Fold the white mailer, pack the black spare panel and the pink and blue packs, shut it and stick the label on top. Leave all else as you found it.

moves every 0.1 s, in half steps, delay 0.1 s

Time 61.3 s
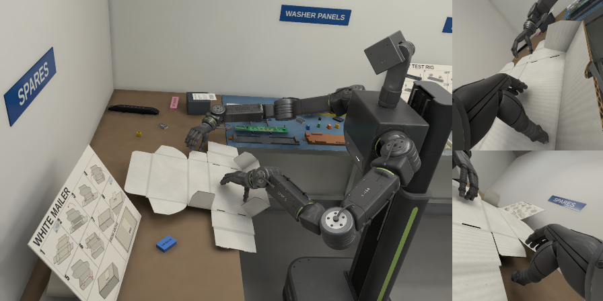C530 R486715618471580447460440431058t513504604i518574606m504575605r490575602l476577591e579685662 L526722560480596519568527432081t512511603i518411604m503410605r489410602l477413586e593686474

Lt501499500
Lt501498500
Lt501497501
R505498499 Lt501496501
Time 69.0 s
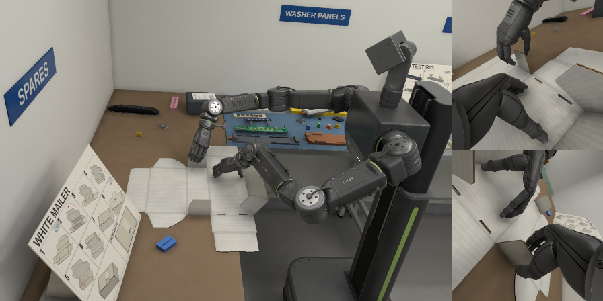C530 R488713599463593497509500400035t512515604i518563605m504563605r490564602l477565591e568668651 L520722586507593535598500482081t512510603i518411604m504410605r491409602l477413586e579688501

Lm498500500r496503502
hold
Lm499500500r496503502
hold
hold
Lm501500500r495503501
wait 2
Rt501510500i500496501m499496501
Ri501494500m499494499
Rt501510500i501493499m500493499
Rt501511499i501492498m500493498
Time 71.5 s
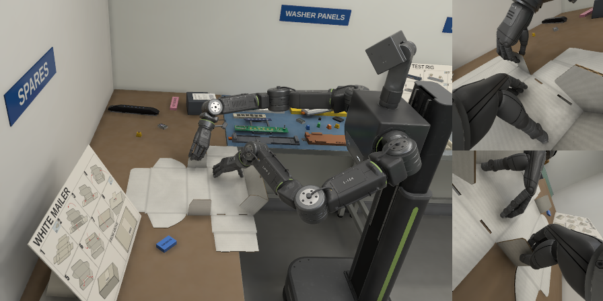C530 R488713599462593497509500400000t514536604i518547604m502547602r490564602l477565591e568668651 L520721586507593535598500482081t512510603i518411604m503410605r490410603l477413586e579688501

R554476503497500521500t500521490
R561480503497500517500t500522489
R564486502498500511500
R565496503
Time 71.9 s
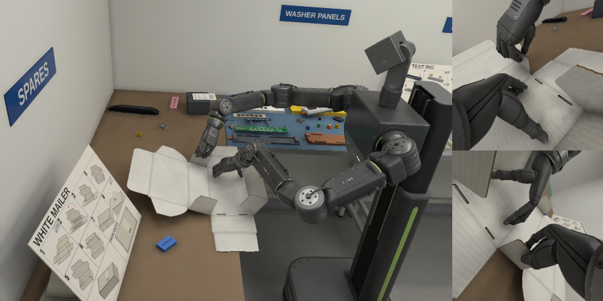C530 R495710599452588496509501400000t511536604i518547604m501546602r489564602l477565591e574669663 L520721586507593535598500482081t512510603i518411604m503410605r490411602l477413586e579688501

R564506502 Lr494503501
R561516503
R559524502e525502533 Lr494503501
R552530502499500497500
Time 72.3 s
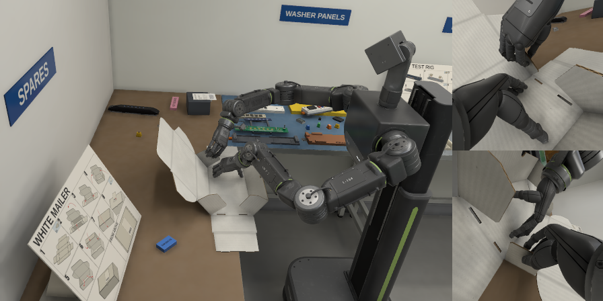C530 R504710599449586496509501400000t508536604i518547603m501546601r489565602l477565591e579669671 L520721586507593535598500481081t512510603i518411604m503410605r489410602l477413586e579688501

R538534501 Lr495503502
R525532501
hold
R506516501
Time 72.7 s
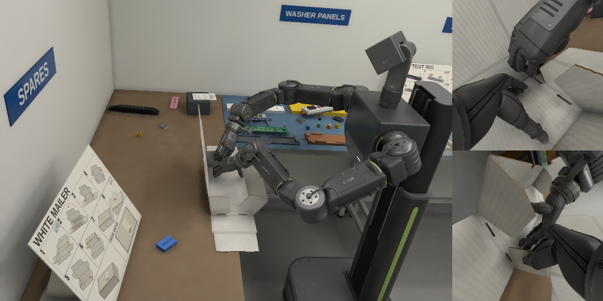C530 R511714600449586496509500400000t506536603i518547604m501546600r489565602l477565591e582670675 L520721586507593535598500481081t512510603i518411604m503410605r489409602l477413586e579688501

hold
hold
Lr495504502
L500514496
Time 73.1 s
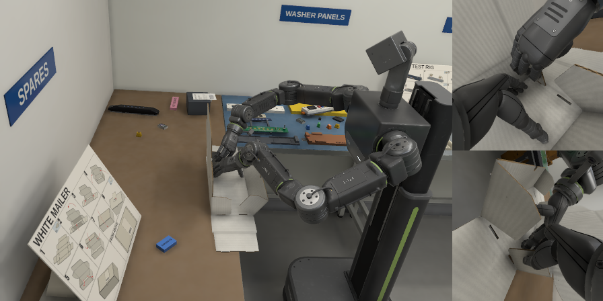C530 R512715600449586496509500400000t506536603i518547604m501546600r489565602l477565591e583670675 L520721586507593535598500481081t512510603i518411604m503410605r489409602l477413586e579688501

L501494482r496505501
R500510500 L503472467
L504448454
Rt506508496m502493500 L507432448502502501500r499501500
Rt509512493 L514430452501508514500r503497499e509470445
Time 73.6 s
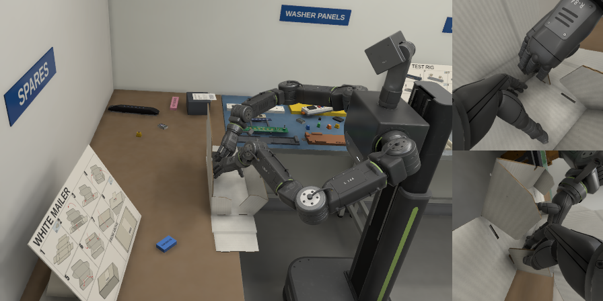C530 R512715600449586495509500400000t506536603i518547604m501546600r489565602l477565591e583670676 L520719583509593535598498481081t512510603i518411604m503410605r486413603l476413586e579686498

Rt511514492 L518436460500514528500
Rt513520490m502493500 L524442466500518537500
Rt513521489m502493499 L526448471499520541500r501499500
R502508501m502492498 L526452471499520541500
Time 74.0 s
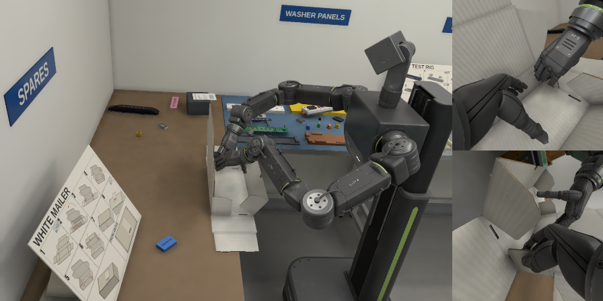C530 R512715600449586495509500400000t510534603i518546603m503544602r489564602l477565591e583670675 L522707575499594535596510475081t512511603i518411604m503410605r489411602l476413586e582682488

L525452473499520541500
R502508501 L525454473499518541500
R502508501 L527454477499518541500
L536458486499518541500
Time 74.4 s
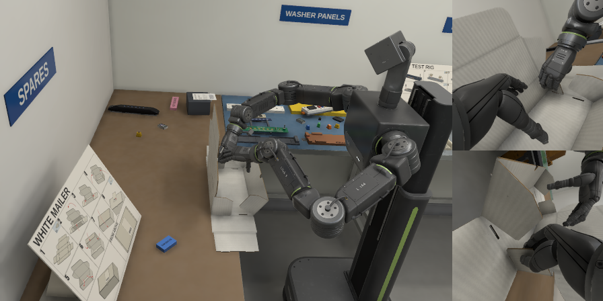C530 R512715600449586495509500400000t513534603i518546603m506544602r490564602l477565591e583670675 L526699570481591536588532465081t512511603i518411604m503410605r489410602l477413586e587682479

L546464501501518538500
L559480529501514526500
L566496554e499530522
L562518568e489538542
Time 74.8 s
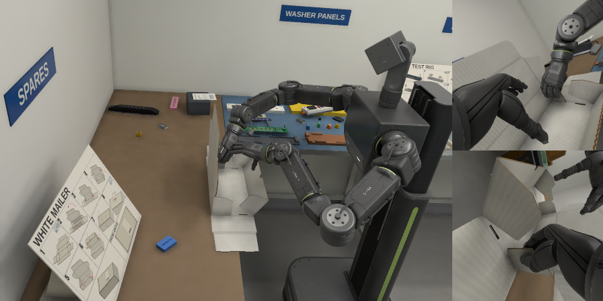C530 R512715599449586495509500400000t513534603i518546603m506544602r490564602l477565591e583670675 L532692569465585539575550457081t512511603i518411604m503410605r489410602l477413586e592683474

R499510502 L553536565e492544546
L530558547500500500500e504546537
L509568528
L487564515
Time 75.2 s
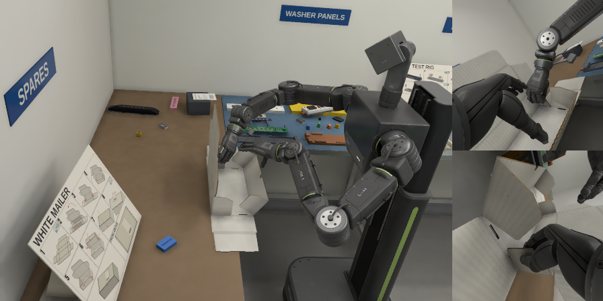C530 R512716600449586495509500400000t513535603i518546603m506544602r490564602l477565591e583670675 L541697580464584540573552456081t512511603i518411604m503410605r489410602l477413586e591690480

L475548507
L464520502
R501510503500500500500 L459496499
R502512501499500513500 L452482495
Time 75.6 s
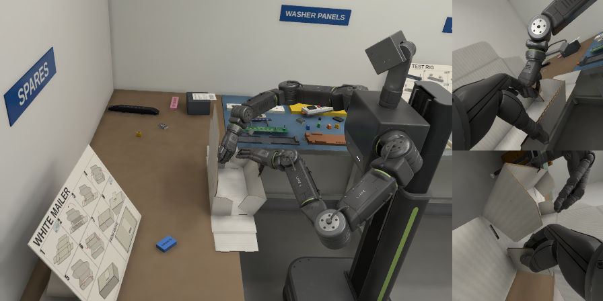C530 R512716600449586495509500400000t513535603i518546603m506544602r490564602l477565591e583670675 L539705582464584540573552456081t513511603i518411604m503410605r489410602l477413586e593694483

R503514502498500527500 L452480495
R505514503496502539500 L465486496t499498501
R505514503496502544500 L480492498
R505514503496500546500 L494496499
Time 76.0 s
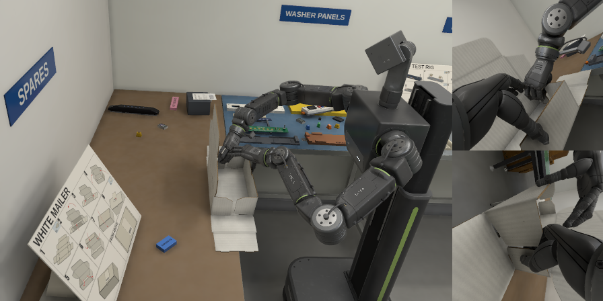C530 R512716600439579495509500400000t513535602i518546603m506544603r490564602l477565591e586671678 L530703581464585540574552456081t513512603i518411604m503410605r489410602l477413586e590691484

R504514500496500544500
R503514502496500530500m498491494 Lt499497501
R502512501m498489492
Lt499497501
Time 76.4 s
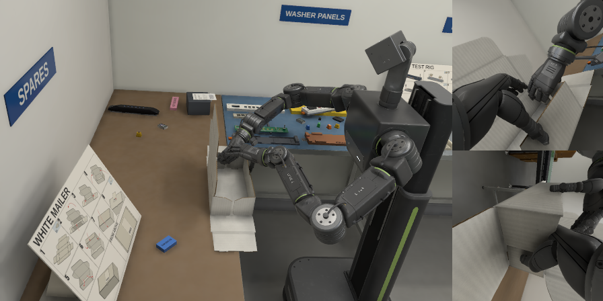C530 R512716599422562493509500400000t513535602i518546603m505545603r490564602l477565591e591676681 L530703581464584540573552456081t513512603i518411604m503410605r489410602l477413586e589691484

R499512502501500503500m501489493
hold
Rm498489493
hold
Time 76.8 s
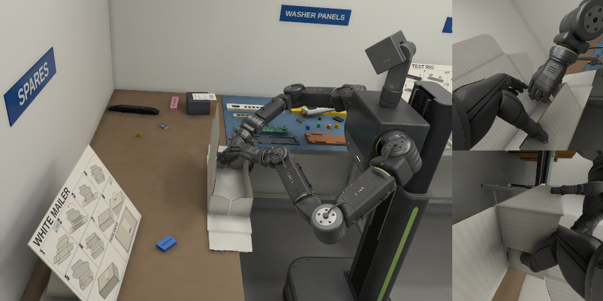C530 R512716599421560492509499400000t513535602i518546603m502544602r490564602l477565591e591676681 L530703581464584540573552456081t512510603i518411604m503410605r489410602l477413586e589691484

R498512503 L501498498t501498501i500502501m500502500r500502500l500501501
L507476481500502500500t501496501m500501500r500506500l500503502
L513450457500506500500t501487503i500506502m500504501
L517430431498510499500t500498500i500502500m500503500r500501500l500501500e512428426
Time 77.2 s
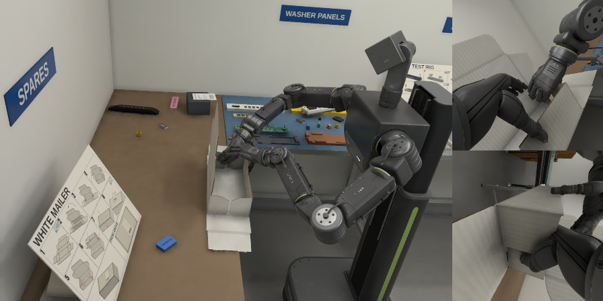C530 R512715599421560492509499400000t514535602i518546603m507544602r490564602l477565591e591676681 L530703581464584540573552456081t512510604i518412605m503411605r489411602l477414587e589690483

L515428414496512500500t499501500l500499499
L505442395492512498500
L495460380486514496500
L488474368482514494500
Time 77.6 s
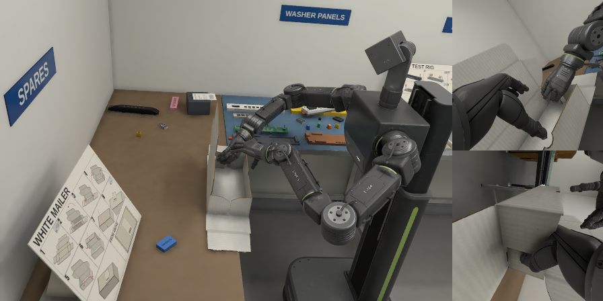C530 R512715599420560492509499400000t514535602i518546603m507544602r490564602l477565591e591676681 L532692570466585540571551452077t513506605i518418606m503415605r489414602l477417589e593678470

L485480366482514494500
L483482365482514494500
L483482365482512494500
L482486367483508490500
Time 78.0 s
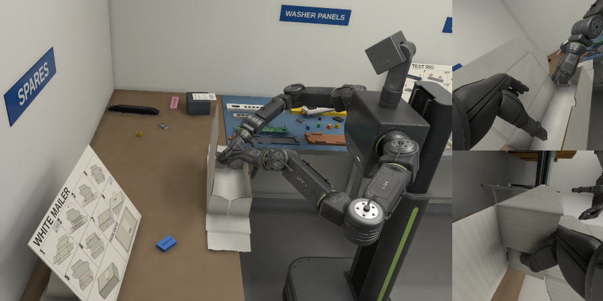C530 R512715599420560492509500400000t514535602i518546603m507544602r490564602l477565591e591676681 L529688546472590534567544440078t512507604i517418606m503415605r489414602l477417589e602664458

L483492370483502486500
L481500388484490479500
L482508407485480473500
L483516430487470470500
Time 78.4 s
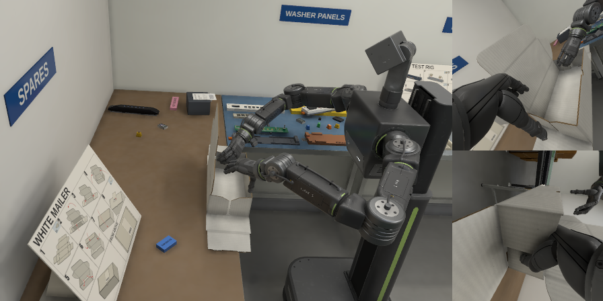C530 R512715599420560492509500400000t514535602i518546603m507544602r490564602l477565591e591676681 L526686524479594525569533435078t512507604i517418606m503415605r489414602l477417588e610659452

L484520444488466468500
L483520453489464471500e482482508
L483522458489464471500
L483520461491462472500
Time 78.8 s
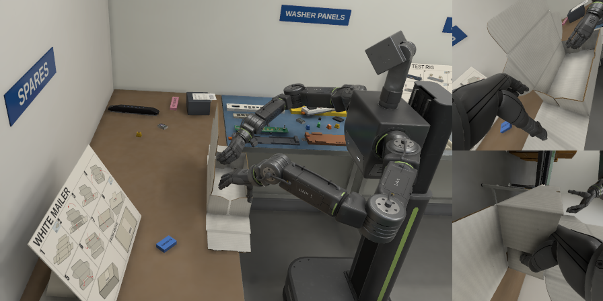C530 R512715599420560493509500400000t514535602i518546603m507544602r490564602l477565591e591676681 L523690512492598516584515447078t512507604i517418606m503415605r489414602l477417588e608657453

L485522462492462470500
L480532463492464470500
L473546466491466472500
L459570479491474479500
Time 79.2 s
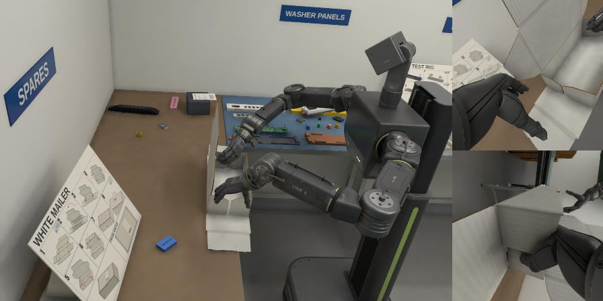C530 R512715599420560493509500400000t514535602i518546603m507544602r490564602l477565591e591676681 L521694505506599511594498466078t512507604i517418606m503415605r489414602l477417588e604655455

L450592494
L450600506
L460594509
L475576507499500502500
